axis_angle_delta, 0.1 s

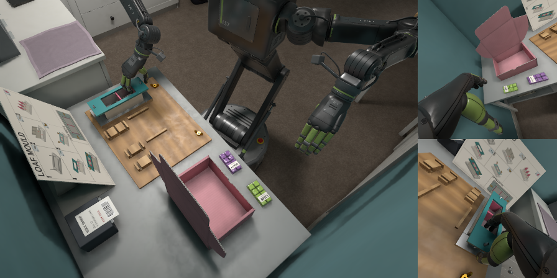R 427 -241 86, -2 -1 -100, 98 -22 -2, 60, tips 14 9 124, 24 84 126, 6 84 126, -10 42 58, -22 41 53. L 345 441 289, 0 0 -100, -100 0 0, 96, tips 15 12 123, 21 -106 124, 4 -106 125, -13 -107 122, -28 -104 102. Base. Camera 874 468 942, -43 -31 -85, -63 78 3

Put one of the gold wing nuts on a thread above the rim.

right position: 0.0 0.0 0.0; gripper: 6.0; thumb: 0.0 0.1 0.0; index: 0.0 0.0 0.0; middle: 0.0 0.0 0.0; ring: 0.1 -0.3 0.4; little: 0.1 -0.2 0.3
left position: 0.0 0.0 0.0
base: 0.0 0.0 0.0
